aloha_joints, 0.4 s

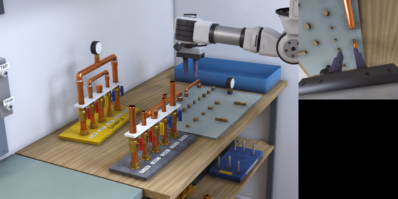R joints -10 95 99 80 84 83 20, 754 -297 118, 0 1 -100, 100 0 0, 31. Torso joints 682. Base. Camera -157 1541 756, 49 -80 -34, -86 -51 -4
[-0.166, 1.650, 1.721, 1.401, 1.466, 1.445, 0.349, 0.28, 0.682, 0.000, 0.000, 0.000]

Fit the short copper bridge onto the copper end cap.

[0.104, 1.572, 1.745, 1.043, 1.484, 1.423, 0.431, 0.28, 0.682, 0.000, 0.000, 0.000]
